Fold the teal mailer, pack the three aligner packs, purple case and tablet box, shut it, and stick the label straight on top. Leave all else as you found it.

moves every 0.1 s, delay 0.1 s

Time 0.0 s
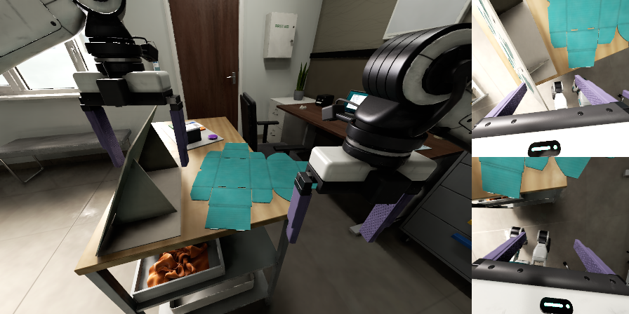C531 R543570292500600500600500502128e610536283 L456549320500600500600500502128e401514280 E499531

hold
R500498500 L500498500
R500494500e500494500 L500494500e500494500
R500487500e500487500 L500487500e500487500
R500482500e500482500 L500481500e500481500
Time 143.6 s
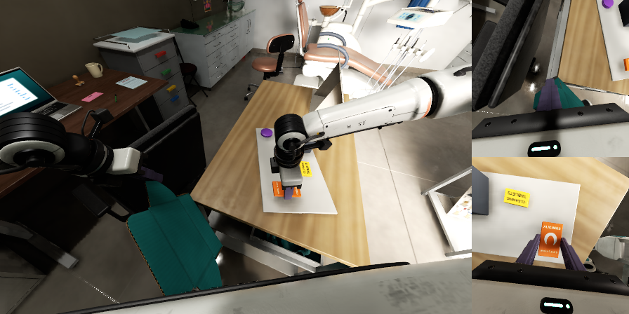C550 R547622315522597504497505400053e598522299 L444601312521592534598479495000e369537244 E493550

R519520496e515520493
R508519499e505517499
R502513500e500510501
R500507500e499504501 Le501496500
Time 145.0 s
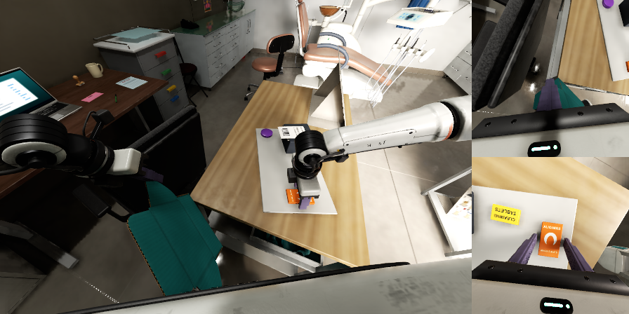C550 R558630313523597503497504400071e607529295 L444602312521592534598479495000e369536244 E493550

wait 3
R500491500
R500476500500499500500
R498470499500494502500
R496476496500486505500
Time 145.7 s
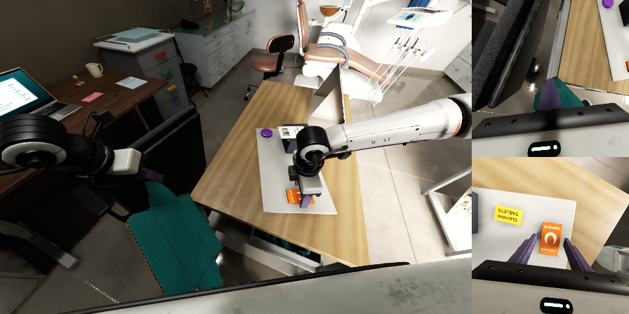C550 R558626313523597504497505400071e608527293 L444602312521592534598479495000e369536244 E493550

R495485494500481506500
R494493493500479506500
R493498493500478507500
R493501493500478507500
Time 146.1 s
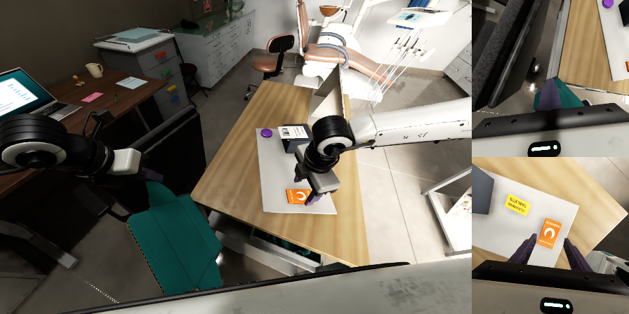C550 R556618311514599508519505402071e615524287 L444602312521592534598479495000e369536244 E493550

R493502493500478507500
R493502492500478507500
R493502491500478508500
R494503492500478508500e512502483
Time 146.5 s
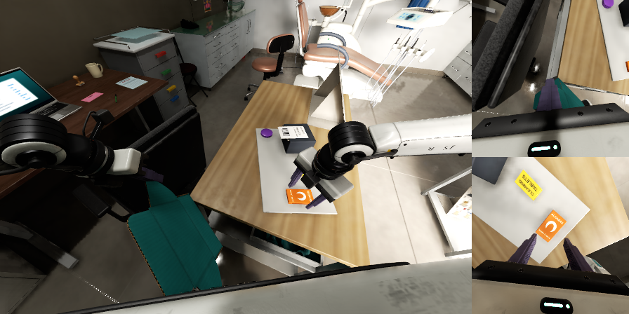C550 R552619307499599511553510416071e621527280 L444602312521592534598479495000e369536244 E493550

R494503491500477507500e510503485
R492501491500477507500e512511484
R493502491500478507500e510514485
R494502491500478507500
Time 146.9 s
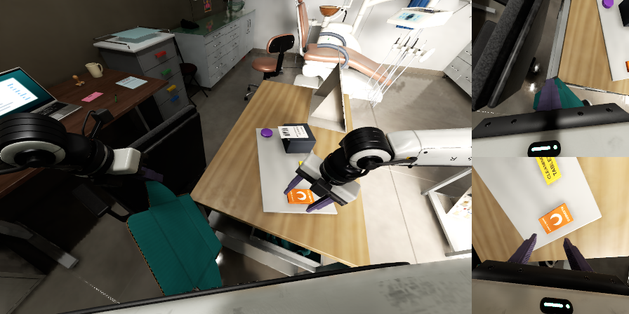C550 R549619303484598508577518439071e627529273 L444601312521592534598479495000e369536244 E493550

R494502491499478508500
R494502491499478508500
R494502491500478507500
R494501491500478507500
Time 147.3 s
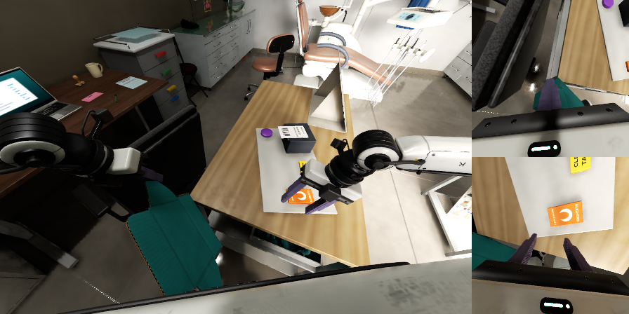C550 R547620299471596500591527467071e630533268 L444601312521592534598479495000e369536244 E493550

R494501491500478507500
R494502490500479507500
R496502492500482506500
R497501494500488504500
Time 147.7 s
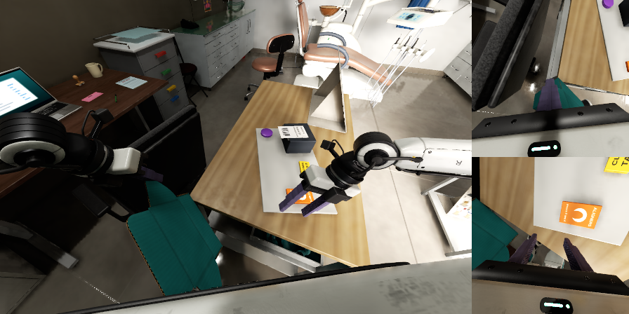C550 R544621295463592490593537498071e631534267 L444601312521592534598479495000e369536244 E493550

R498500497500493502500
hold
hold
hold
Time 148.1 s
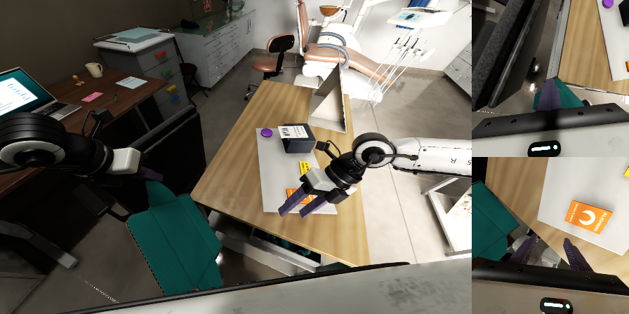C550 R543621293461591485591541510071e630535267 L444601312521592534598479495000e369536244 E493550

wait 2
R493494504496506501540
R486487508491512502540e493493512
R484484510490514503540
R483484510490514503540
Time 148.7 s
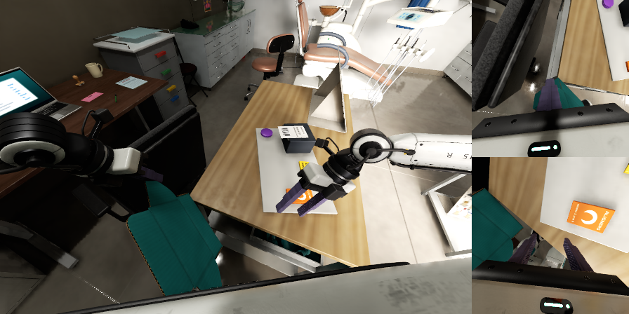C550 R540618295458589483591542499071e629533270 L444601312521592534598479495000e369536244 E493550

R483484510489513503536
R484484510488513503500
R484484510489513502500
R484484510489513502500
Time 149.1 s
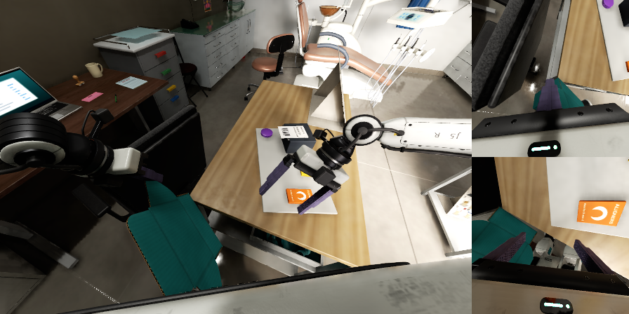C550 R533611299451584477586543473128e626532275 L444601312521592534598479495000e369536244 E493550

R483484510488512502500
R484485510488512502500
R484484510488512502500
R484484510487512502500
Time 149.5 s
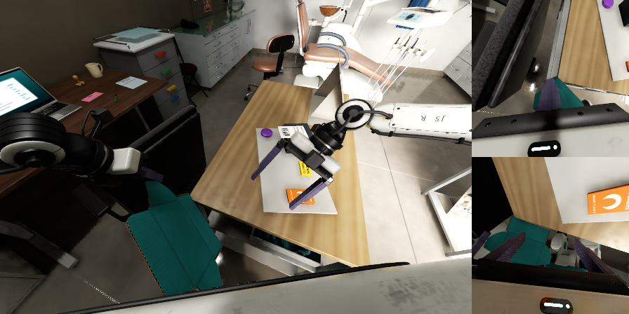C550 R526604304444578473578538450128e622531280 L444601312521592534598479495000e369536244 E493550

R483485510487511501500e488495513
R482485509487511501500
R480487508487511501500
R479489506486511501500
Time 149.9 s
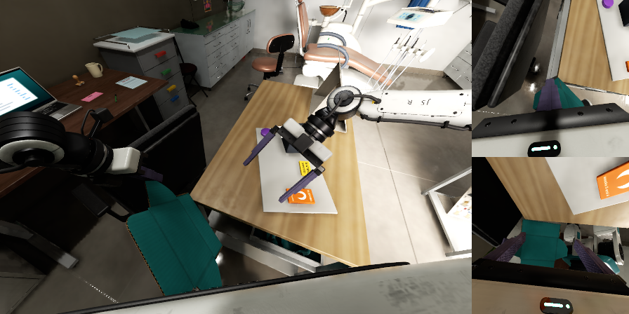C550 R518597308438572468567527431128e618529285 L444601312521592534598479495000e369536244 E493550

R478491504486510501500
R476493503486510501500
R475496502486510500500
R476499500486510499500
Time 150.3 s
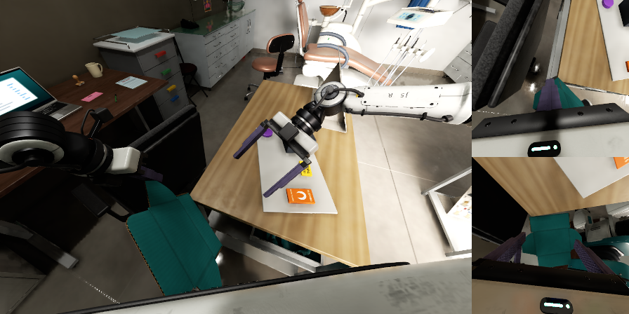C550 R508592310432564464554511417128e612529290 L444601312521592534598480495000e369536244 E493550

R476500499486509499500e485501512
R476501498486509499500
R476502497486509499500
R476502496486509499500
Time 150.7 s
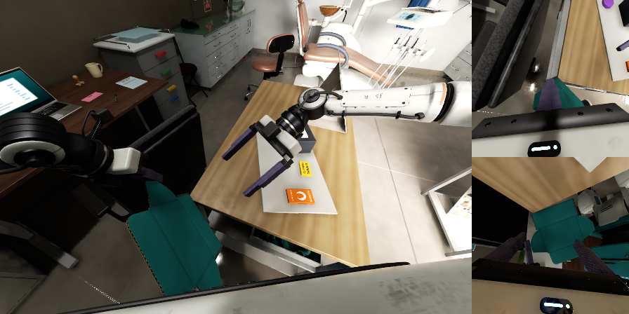C550 R498592309428557461542491410128e606531295 L444601312521592534598479495000e369536244 E493550

R476501497486508498500
R476502497486508498500
R476501497486508498500
R476501498485508498500
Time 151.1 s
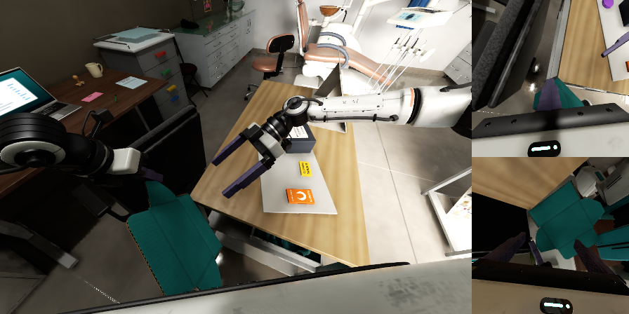C550 R488593308425551458532473409128e599533300 L444601312521592534598479495000e369536244 E493550

R476501497485507498500e483506509
R476502497485507498500e483504508
R477502497485507498500
R477501497485506498500
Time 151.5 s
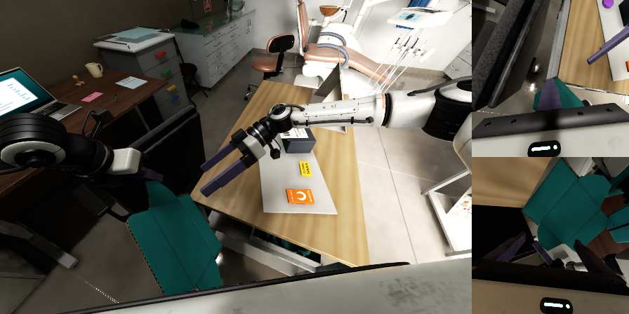C550 R476594306421543456519449416128e591536304 L444601312521592534598479495000e369536244 E493550

R476501497485506497500
R476501498485506497500
R479501498485506497500
R482501498486505497500
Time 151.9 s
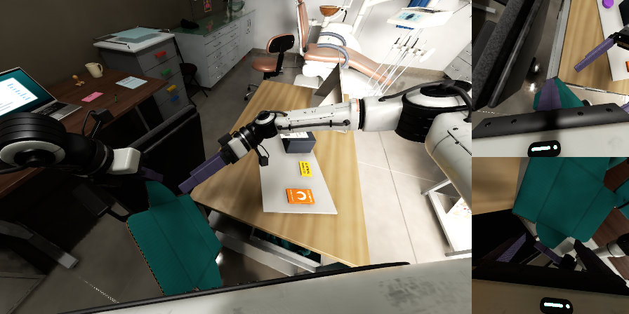C550 R466594305419536454509430429128e583540306 L444601312521592534598479495000e369536244 E493550

R485501499491503499500
R488500499496501501500
R492501499
R496501500500500501500
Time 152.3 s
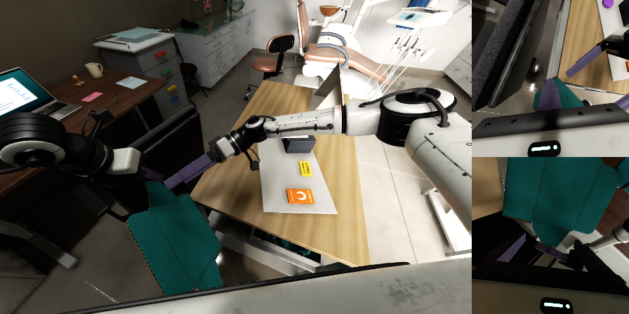C550 R459594304417531452505420440128e577543308 L444601312521592534598479495000e369536244 E493550

R498500500
hold
R500500500
hold
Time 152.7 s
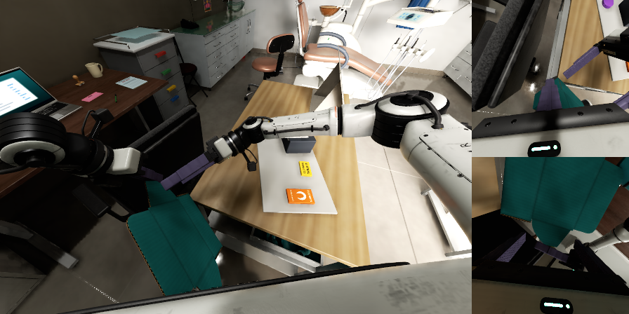C550 R458594304417530452506420440128e576544308 L444601312521592534598479495000e369536244 E493550

hold
R497501498
R493503496
R491503494
R491503495
R492503496
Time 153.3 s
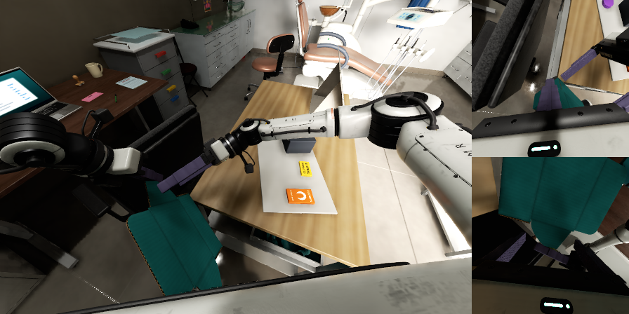C550 R456595303417530452506420440128e575545308 L444601312521592534598479495000e369536244 E493550

R492503496
R491502495
R491503495
R492503495500501500500
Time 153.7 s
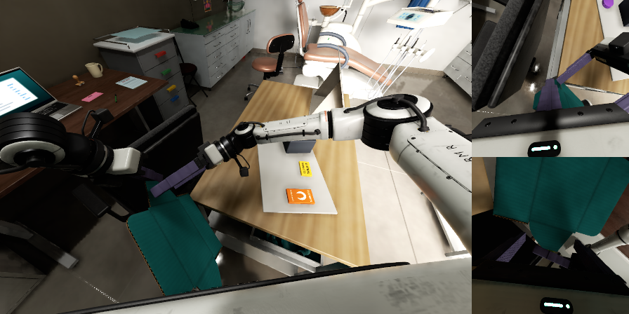C550 R452596300417530452506420440128e572546308 L444601312521592534598479495000e369536244 E493550

R492503495
R492503495e492500501
R492503496
R492502496
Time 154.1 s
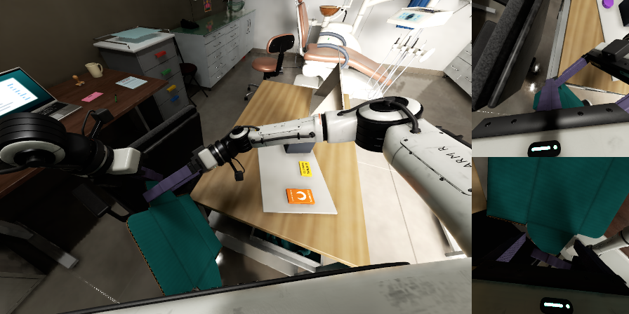C550 R448598298417530453505420440128e569547308 L444601312521592534598479495000e369536244 E493550

R493502496
R496502498
R498501499
hold
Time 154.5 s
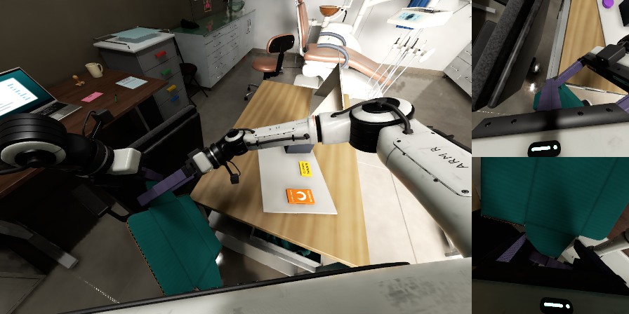C550 R446599297417530453505420440128e567548308 L444602312521592534598479495000e369536244 E493550

hold
hold
R500500500
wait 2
R500500501499501501490
R499500501
hold
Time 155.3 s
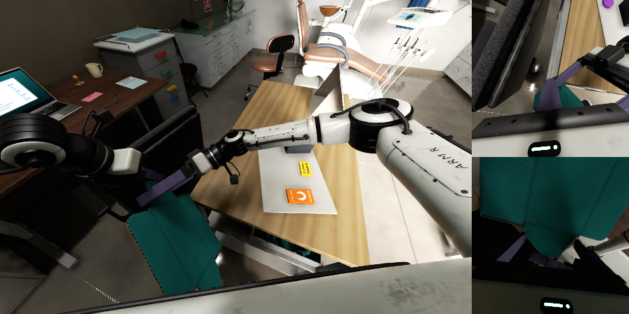C550 R445599297416529453505420440128e567548308 L444602312521592534598479495000e369536244 E493550

hold
hold
hold
hold
R500500500500500501486
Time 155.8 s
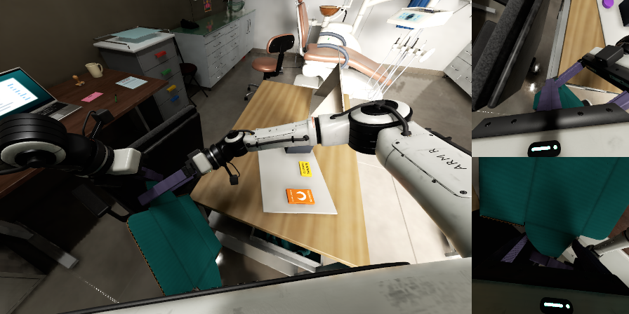C550 R445599297416529454505420441118e567549308 L444602312521592534598479495000e369536244 E493550

hold
hold
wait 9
L499499499
L496497500
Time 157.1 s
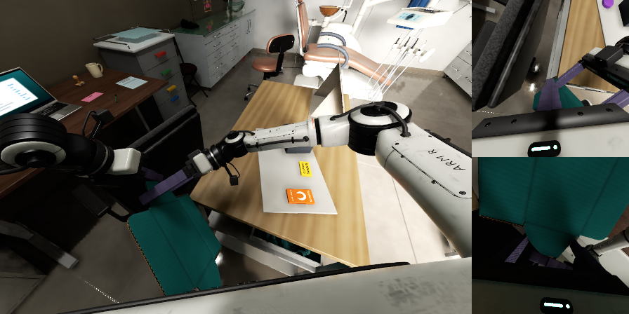C550 R445599297416528453506420441109e567549308 L444602312521592534598479495000e369536244 E493550

L494496500
L494496501
L495497502
R501501501 L495497502
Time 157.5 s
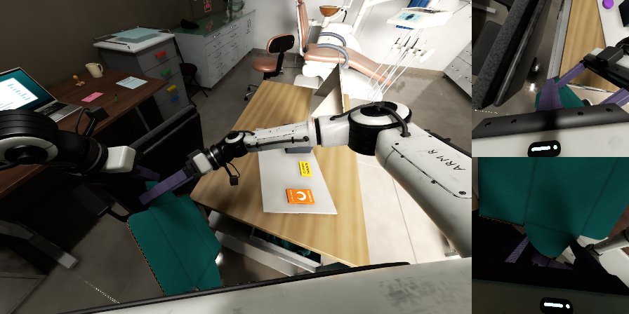C550 R445599297416528453506419441109e567549308 L441600312521592534598479495000e368536243 E493550

hold
L499499500
L500500500
hold
hold
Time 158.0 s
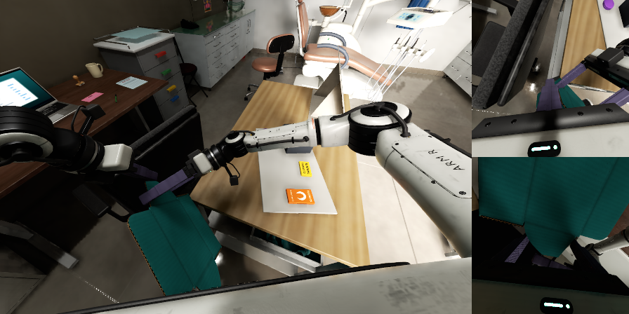C550 R445599297416528453506419441109e567550308 L440599312521592534598479495000e368536242 E493550

L494500495499499500500
L487500488498498498500
L483501482496496497500
L483504478494494496500
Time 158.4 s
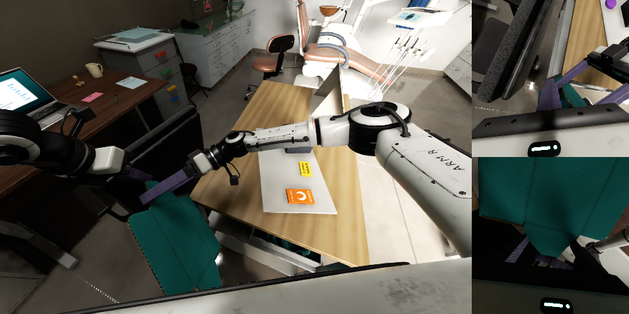C550 R445599297416528453506419441109e567550308 L437599309522592532597477498000e367536238 E493550

L484506476493493494500
L484509474493493494500
L486513473492493494500
L487517473492492493500
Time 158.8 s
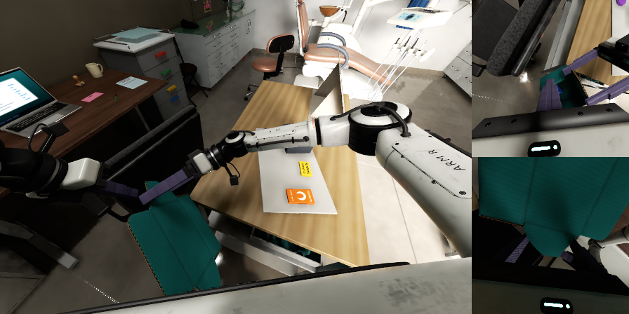C550 R445599297416528453506419441109e567550308 L430602299526593527595471509000e364536224 E493550

L488519474492492493500
L489520473492492494500
L489520474492492494500
L491520475491492493500
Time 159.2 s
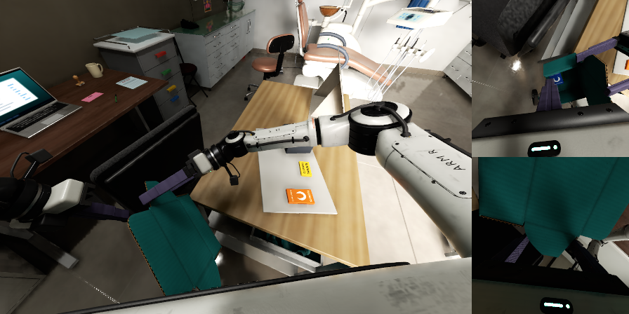C550 R445599297416528453506419441109e567549308 L425611286534592519589462526000e364536211 E493550

L502521481491492493500
L513522489492492494500
L516522496495494496500
L514522500497497498500
